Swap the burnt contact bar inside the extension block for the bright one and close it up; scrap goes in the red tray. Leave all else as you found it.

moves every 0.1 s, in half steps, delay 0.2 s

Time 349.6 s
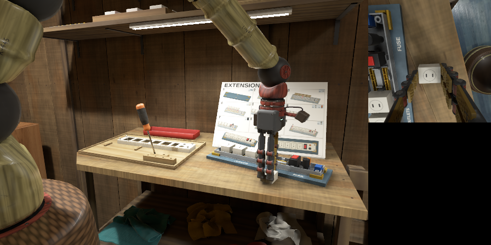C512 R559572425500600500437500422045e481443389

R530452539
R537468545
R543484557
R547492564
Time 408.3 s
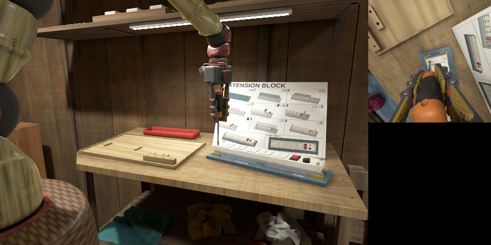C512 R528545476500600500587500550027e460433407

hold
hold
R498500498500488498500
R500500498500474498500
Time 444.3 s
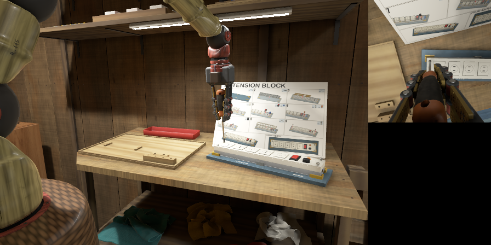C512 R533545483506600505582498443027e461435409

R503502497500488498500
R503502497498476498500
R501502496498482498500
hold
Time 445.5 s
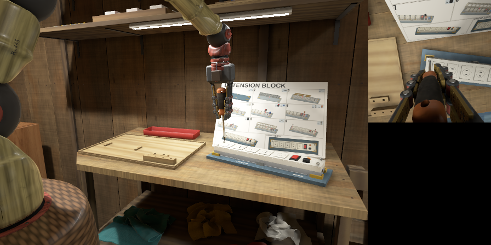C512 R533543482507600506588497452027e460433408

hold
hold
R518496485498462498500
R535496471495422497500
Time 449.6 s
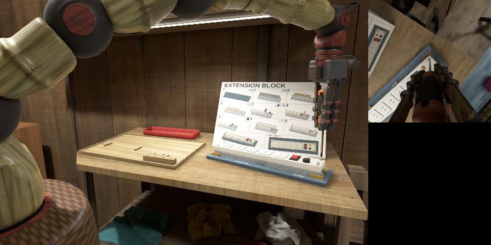C512 R598543433500600499519499402027e501462394

R496502501500548500500
R498500502500590500500
R498500502502610500500
R500500502500614500500
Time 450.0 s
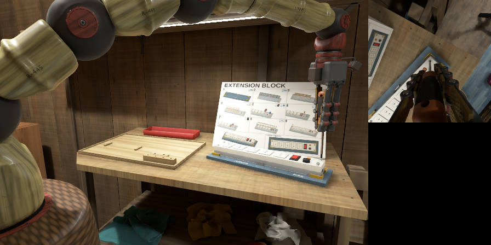C512 R599544434500600499504499400027e502463394

R500502502500614500500
R500500502500614500500
R500500500500616500500
R500502500502616500500
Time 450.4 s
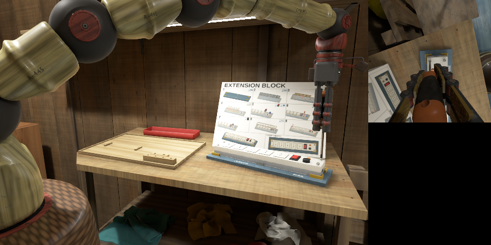C512 R600544435499600500422499438027e503465395

R500502498502614500500
R498502498500614500500
R498502498500614500500
R498502498500616500500
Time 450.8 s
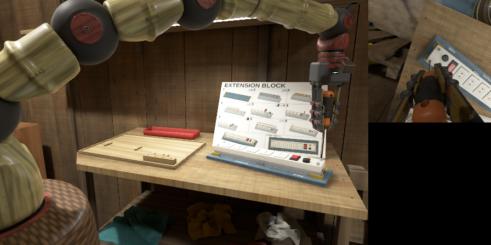C512 R601544435499600500400499509027e504466395

R499502496502616500500
R497502495502614498500
R495502495502614498500
R495502495502616498500
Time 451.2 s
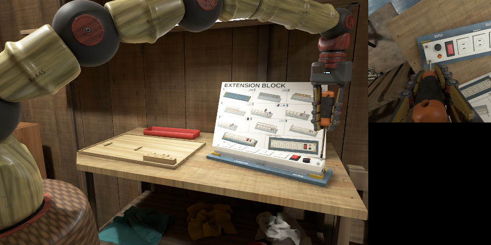C512 R601544434499600500442500582027e504467394

R495502495502616500500
R495502497502614500500
R493502496500614500500
R492502498500614498500
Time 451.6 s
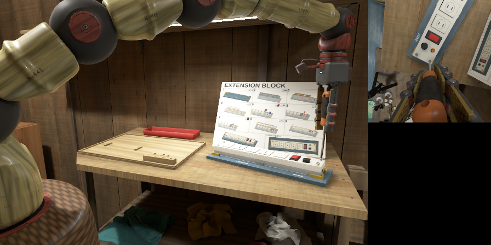C512 R601544433500600500524500597027e503465394

R492502498502616498500
R492502498502616498500
R492502500502614498500
R492502500500614500500
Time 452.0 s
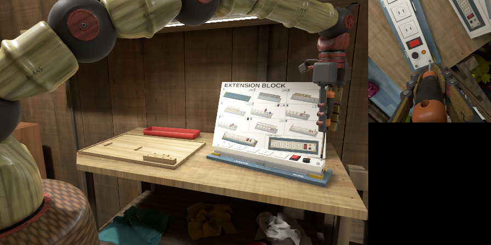C512 R600544432500600500594500535027e502464393

R493502503500616500500
R493502503500608498500
R494502501500566498500
R496502499502524498500
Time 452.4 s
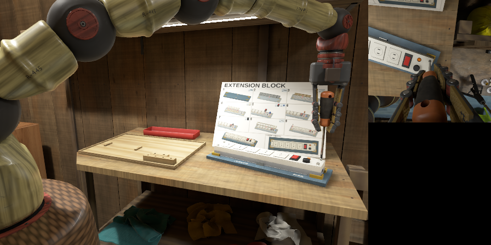C512 R599544433500600499588500452027e502463394

R496502499
hold
hold
R496494499500494500500
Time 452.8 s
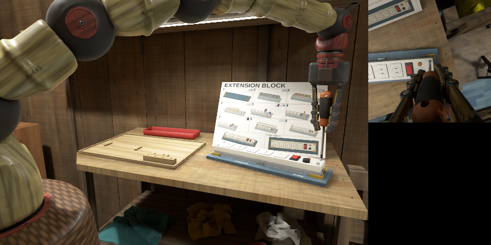C512 R599544433500600500576500435027e502463394

R496486499500482500500
R498484498500444500500
R499486496500406498500
R499492496500390500500
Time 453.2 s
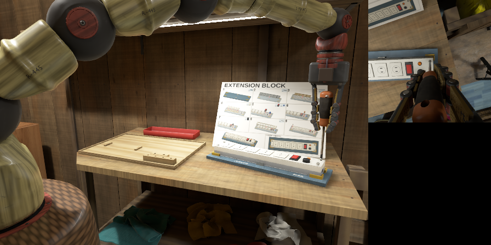C512 R599543433500600500583500444027e502462393

R500494498500386500500
R502496500500386500500
R500498500500386500500
R500496500500386500500
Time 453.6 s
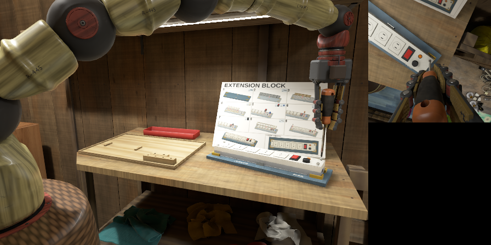C512 R600542433500600500599500512027e502463393

R500494500500384498500
R500494502500384498500
R499494504498386500500
R497496503498386500500
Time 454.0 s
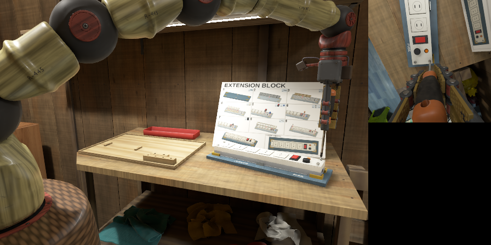C512 R601543433500600501546499589027e503464393

R495498503500386500500
R495498503500384500500
R495496503500384500500
R493496505500386500500
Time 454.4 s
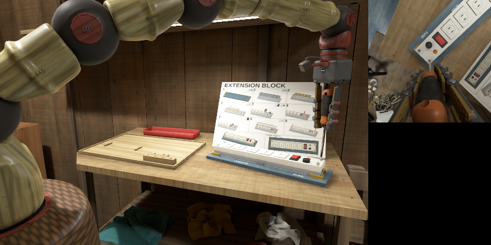C512 R601543434500600501463499593027e504466394

R493494505500386498500
R491494502500384498500
R490494500500384500500
R490496500498386500500
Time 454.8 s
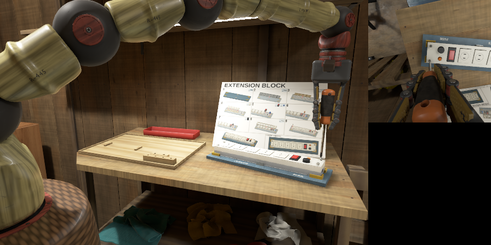C512 R601543435499600501409499542027e504466394

R492498500498386500500
R490496498500384500500
R491496496500392500500
R493496496500434500500
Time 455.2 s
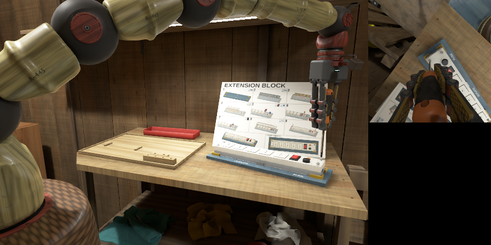C512 R600543435499600499414499449027e503464395

R496494499500476500500
hold
R496496501
hold
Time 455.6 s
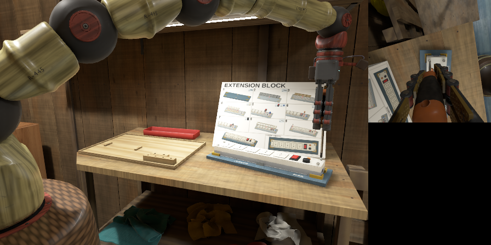C512 R599543435499600499442499419027e503464395

hold
R494494499
R494494499
R494494499
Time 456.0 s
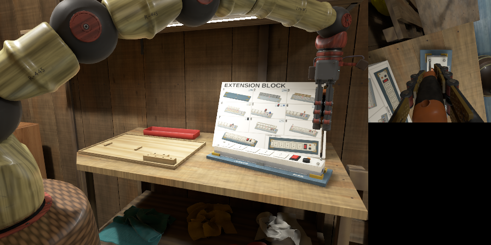C512 R599543435499600499442499419027e502464395

hold
hold
R498504500
R498510500500508498500
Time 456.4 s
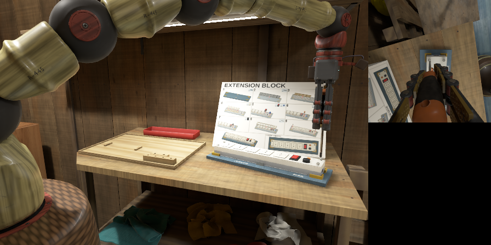C512 R599543435499600499442499419027e502463394

R500508500500548498500
R498502500500592500500
R500500500502612500500
R500500500502616500500
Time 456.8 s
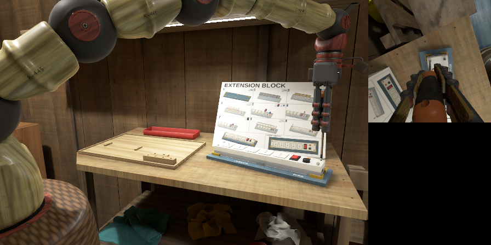C512 R600544435500600500417500444027e503464395

R500500498502616500500
R500500498500616500500
R498500498500616500500
R498500498502616500500
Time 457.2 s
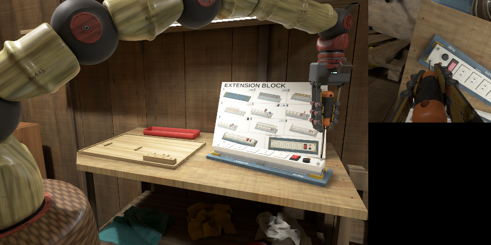C512 R601544435500600500404500526027e503466395

R497500495502616500500
R497500495502616500500
R495500495502618500500
R495500495502618500500
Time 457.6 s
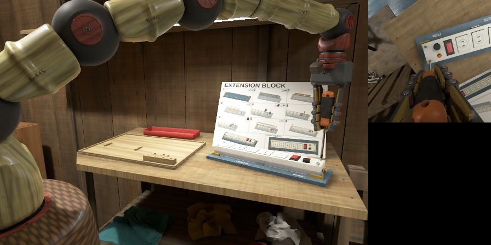C512 R601544434500600500448500586027e504466394

R493500496502616498500
R493500496502616498500
R492500498502616500500
R492500498502616500500
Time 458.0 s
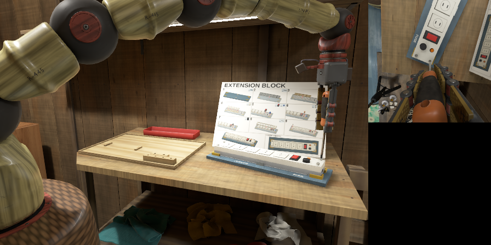C512 R601544433501600500543500590027e503464394

R492500498502616500500
R492500500502616498500
R492500500502616498500
R491500502502616498500
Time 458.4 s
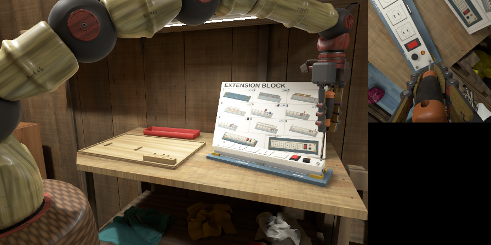C512 R600544433500600499597500525027e502463394

R493500503502616498500
R493500503502606500500
R496492501502562500500
R496484499500510500500
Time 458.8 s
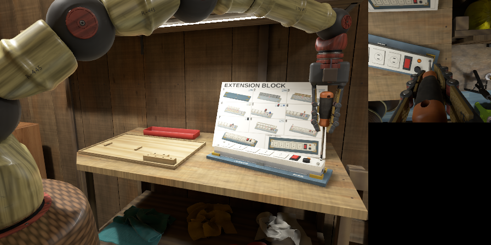C512 R599544433500600499583500445027e502463394

R497482497500450498500
R497488497500406498500
R499494496500388500500
R502496498500386500500
